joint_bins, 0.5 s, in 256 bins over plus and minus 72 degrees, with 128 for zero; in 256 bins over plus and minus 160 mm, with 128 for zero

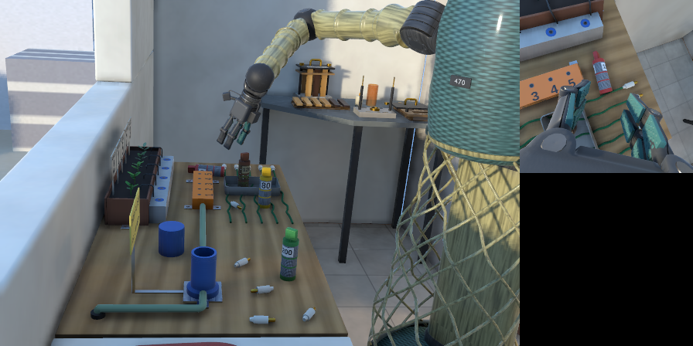R joints 129 95 30 126 -128 -82 -71, 499 -592 136, 14 -37 -92, -94 -35 0, 62. Torso joints 776. Camera 1539 828 633, -60 -73 -33, -78 62 6

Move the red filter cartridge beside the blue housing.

130 127 131 108 164 140 84 142 128
